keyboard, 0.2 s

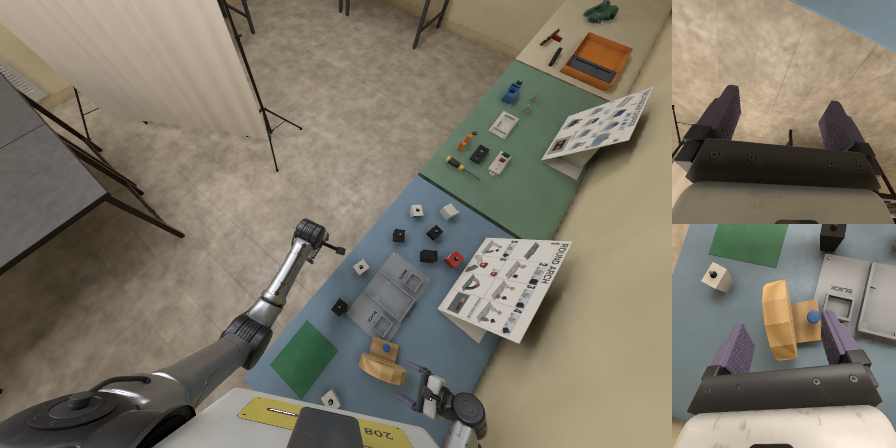R 215 817 -188, -71 65 28, 32 -6 95, 80. L -74 819 231, 3 100 0, -53 2 -85, 94. Base. Head 10 68. Camera 1803, 0 93 37, 100 0 0

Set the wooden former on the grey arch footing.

R> a8 f7 s3 i1 q1
